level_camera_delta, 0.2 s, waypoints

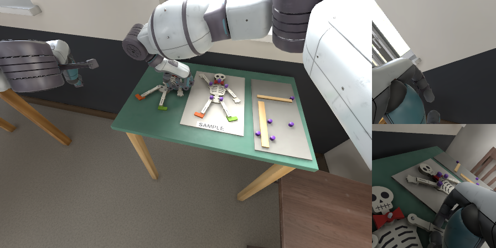R -26 470 526, 5 100 0, 100 -5 -7, 0, tips 24 44 132, 27 72 134, 9 56 79. L -371 326 443, -21 91 37, 44 42 -79, 8, tips 25 -38 133, 26 -79 136, 9 -54 93. Base. Camera 475, 0 81 59, 100 0 0

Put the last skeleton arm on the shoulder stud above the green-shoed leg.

R500504500t501505498i501494498m500500500 L500500500500500500501t500500500m500500500
